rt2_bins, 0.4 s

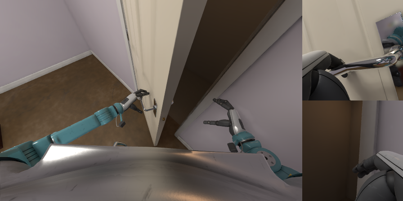R 319 -273 1046, 60 51 -62, 80 -40 45, 96, tips 15 -12 123, 21 106 124, 4 106 125. L 396 59 973, 25 -67 -69, -78 28 -56, 96, tips 15 12 123, 21 -107 124, 4 -106 125. Camera 99 3 1484, 53 2 -85, 4 -100 0

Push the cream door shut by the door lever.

0 128 128 128 128 128 128 0 128 128 128 128 128 128 128 128 128 129 86 100 121 135 120 0 128 128 128 128 129 128 128 128 128
